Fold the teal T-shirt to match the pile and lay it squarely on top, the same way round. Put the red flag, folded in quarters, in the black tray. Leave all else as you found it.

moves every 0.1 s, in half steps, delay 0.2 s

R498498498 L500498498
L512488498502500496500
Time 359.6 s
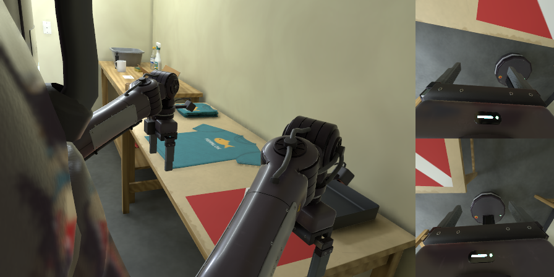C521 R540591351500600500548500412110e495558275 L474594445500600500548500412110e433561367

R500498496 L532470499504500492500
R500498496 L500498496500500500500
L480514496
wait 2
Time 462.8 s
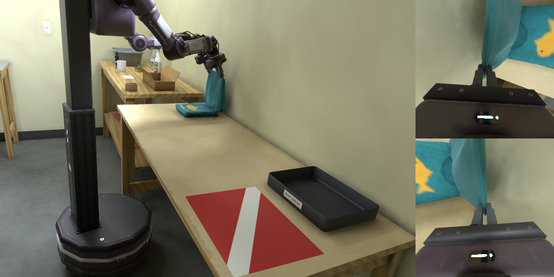C521 R529575708542588524579452538008e464531614 L512575743545588517421548462007e404534699

R468522483 L466522483
R468524481 L466524481e478520484
R468526481 L468526481
R468528483 L470526483
R470528483 L470526485
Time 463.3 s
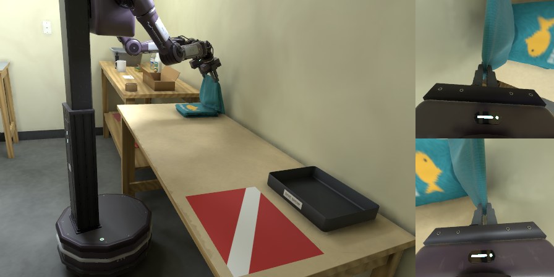C521 R521582704542587525579452538008e461537608 L504582739545588517421548462007e396541695

R470528483500500498500 L468528483500500498500
R468528485 L468530485
R468530483 L468530485
R468530483502500498500 L468528483502500498500
R468530483 L466530483
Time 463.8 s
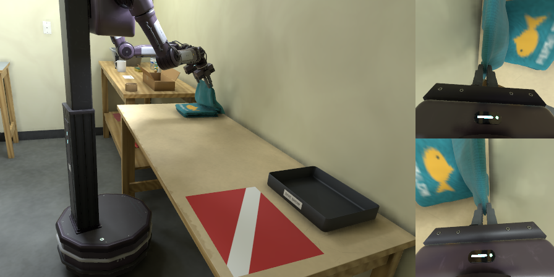C521 R513590700542587525578451538008e458541601 L496590735546587517421549462007e387546692

R468528481500500498500 L466530485
R468528483 L468528483500502498500
R470528485502500498500 L470526483
R470528485502500498500 L470528485502500498500
R470526485e488508488 L470528485
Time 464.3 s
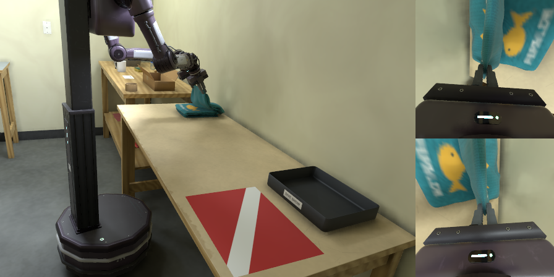C521 R504599696544586525578450538008e456544595 L487598731547586518422550463007e377549689

R472526483500500498500e490506490 L470526485500500496500
R470526483500500496500e494504488 L470524485
R472524485502500496500 L472524487502500498500
R474524488 L474524486502500498500
R476522486 L474522488
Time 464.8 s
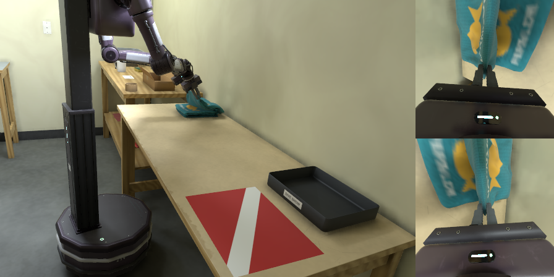C521 R495607692546585526576447537008e454546589 L479607727549585518423552463007e366551687

R476520486502500498500 L474520488502500498500e480502488
R476518488502500496500 L476518488
R476516488 L478516488500500498500
R478514488500500498500 L478514490502500496500
R480514490502500498500 L480512490
